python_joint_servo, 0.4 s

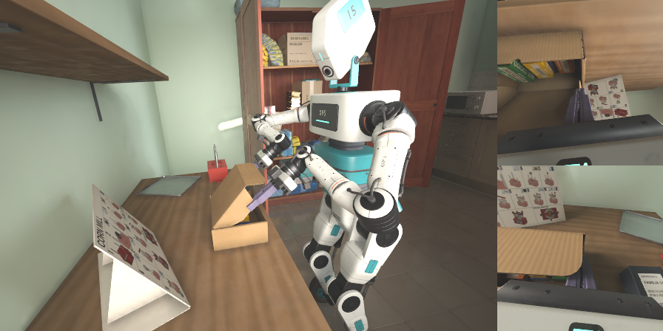R joints 80 37 -106 133 -163 92 108, 480 -122 933, 80 -1 -60, -6 -100 -5, 2. L joints 45 39 -72 134 3 -96 81, 479 133 928, 80 1 -60, -5 100 -5, 2. Torso joints 375. Base. Camera 595 823 1296, -16 -94 -30, -98 19 -6
right.servo_j([1.388, 0.646, -1.842, 2.329, -2.850, 1.613, 1.877])
right.gripper.move(0.002)
left.servo_j([0.784, 0.680, -1.261, 2.344, 0.050, -1.667, 1.405])
left.gripper.move(0.002)
torso.move(0.375)
base.move(0.000, 0.000, 0.000)

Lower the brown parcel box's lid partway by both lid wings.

right.servo_j([1.389, 0.645, -1.841, 2.329, -2.847, 1.613, 1.876])
right.gripper.move(0.024)
left.servo_j([0.786, 0.677, -1.259, 2.344, 0.056, -1.670, 1.402])
left.gripper.move(0.000)
